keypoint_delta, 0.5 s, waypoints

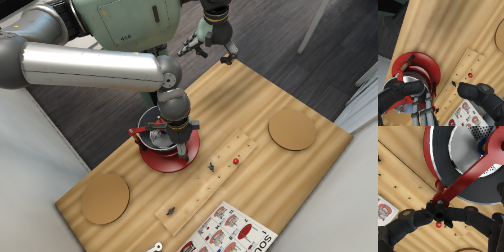R -69 668 261, -1 100 -1, -6 1 100, 13, tips 0 -18 129, 23 79 144, 0 13 130, -23 79 144. L 39 520 470, 0 100 0, 92 0 -40, 40, tips 0 29 129, 23 -102 129, 0 -28 130, -23 -102 129. Base. Camera 873, -6 90 43, 100 7 0

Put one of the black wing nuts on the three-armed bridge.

R500513500500501513501501487t500503498i500500500m500494497r500500500 L500500500500500500500500500t500500499i500500501m500499500r500500500 B500500500
